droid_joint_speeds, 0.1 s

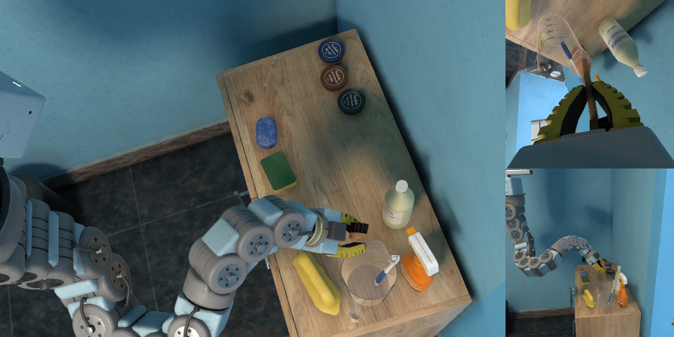R joints 7 5 30 36 49 -33 63, 649 -73 241, 62 -14 -77, 41 90 16, 9. Torso joints 368. Base. Camera 548 -363 1375, -5 41 -91, 95 -26 -17

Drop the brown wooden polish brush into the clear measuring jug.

[0.01, -0.01, -0.02, -0.07, -0.23, 0.00, -0.58, 0.91, 0.003, 0.000, 0.000, 0.00]
